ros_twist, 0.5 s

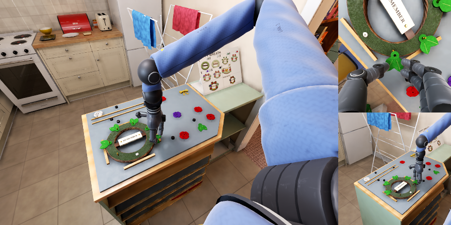R 572 -214 85, 0 0 -100, 78 -63 0, 28, tips 0 -25 177, 15 26 178, -15 26 178. Base. Camera 129 -46 682, 65 -35 -68, -48 -88 0

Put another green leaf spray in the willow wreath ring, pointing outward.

twist: {linear: {x: 0.004, y: 0.020, z: -0.008}, angular: {x: 0.01, y: 0.02, z: 0.00}}
gripper: {position: 0.014}
thumb: {thumb_x: 0.000, thumb_y: 0.000, thumb_z: 0.000}
index: {index_x: 0.000, index_y: 0.000, index_z: 0.000}
middle: {middle_x: 0.000, middle_y: 0.000, middle_z: 0.000}
cmd_vel: {linear: {x: 0.000, y: 0.000}, angular: {z: 0.000}}
